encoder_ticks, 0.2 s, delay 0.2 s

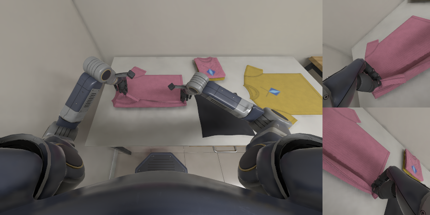R joints 44 59 -88 104 38 -84 56, 470 -132 857, -19 0 -98, 98 0 -19, 0, tips 14 42 124, 21 52 126, 5 50 125, -12 47 122, -28 49 109. L joints 49 51 -65 108 37 -98 34, 479 203 927, -16 0 -99, -99 0 16, 0, tips 14 -39 125, 21 -49 125, 5 -49 126, -12 -47 122, -28 -49 109. Torso joints 563. Base. Head 0 60. Camera 100 0 1407, 50 0 -87, 0 -100 0
2554,2715,1043,3234,2475,1090,2690,0,14,42,124,21,52,126,5,50,125,-12,47,122,-28,49,109,2607,2625,1307,3282,2465,933,2437,0,14,-39,125,21,-49,125,5,-49,126,-12,-47,122,-28,-49,109,563,0,0,2048,2047,2731

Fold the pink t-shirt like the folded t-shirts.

2490,2744,1103,3122,2584,1059,2629,0,20,76,105,19,30,116,5,41,120,-12,47,122,-27,50,109,2498,2694,1355,3076,2528,940,2397,0,19,-76,105,19,-28,115,5,-39,120,-12,-48,122,-28,-49,109,563,0,0,2048,2048,2730
